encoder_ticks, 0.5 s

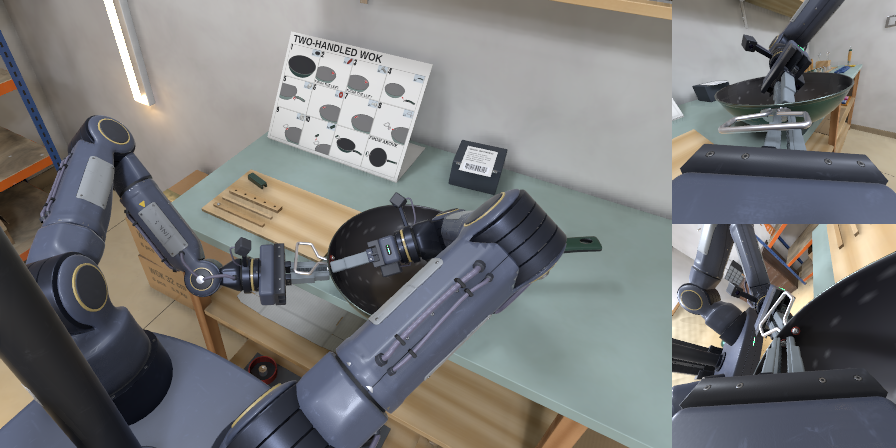R joints 14 58 15 82 25 81 97, 434 -44 84, -52 78 -35, 70 15 -70, 8. L joints 35 72 29 130 121 54 -54, 419 -18 67, 58 -81 -2, -80 -57 -19, 7. Torso joints 526. Base. Camera -97 -351 746, 64 38 -67, 51 -86 0
2202,2712,2215,2979,2329,2967,3152,8,2444,2871,2375,3523,3427,2666,1431,7,526,0,0,2048

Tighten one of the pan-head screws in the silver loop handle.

2291,2744,2358,2976,2218,2938,2690,23,2445,2875,2370,3521,3420,2669,1429,5,529,0,0,2048
